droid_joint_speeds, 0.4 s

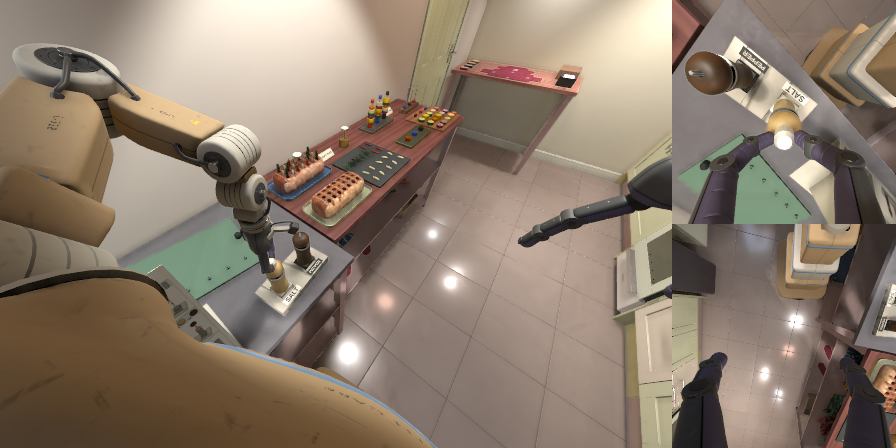R joints 135 15 -109 92 -84 43 72, 375 -165 439, 0 0 -100, 0 100 0, 126, tips 0 -74 146, 0 74 147. L joints 110 56 -127 133 -67 -6 -160, 272 343 180, 1 0 -100, -79 -62 -1, 19, tips 0 19 146, 0 -17 146. Torso joints 669. Base. Head 30 48. Camera 84 41 676, 58 33 -75, 50 -87 0

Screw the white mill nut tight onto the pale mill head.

[0.00, 0.00, 0.00, 0.00, 0.00, 0.00, 0.00, 0.00, 0.000, 0.000, 0.000, 0.000, 0.000, 0.000, 0.00, 0.01, 0.01, 0.00, -0.01, 0.00, -0.21, 0.78, 0.000, 0.010, 0.001, 0.000, -0.010, 0.001, 0.000, 0.000, 0.000, 0.000, 0.00, 0.00]
